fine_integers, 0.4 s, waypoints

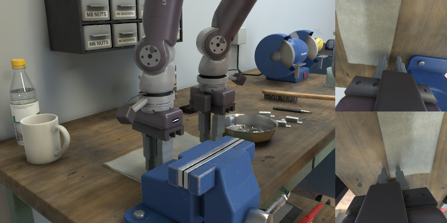R 378 174 28, 2 -1 -100, 100 -3 2, 26. L 377 355 25, 1 -1 -100, -100 5 -1, 26. Camera -42 782 319, 65 -71 -29, -74 -67 -2
37751,17389,2844,22411,21777,76,2634,37715,35536,2506,-21601,22759,-168,2642

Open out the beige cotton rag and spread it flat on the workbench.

37718,17281,1804,22411,21776,83,2634,37686,35599,1515,-21459,22812,-261,2642
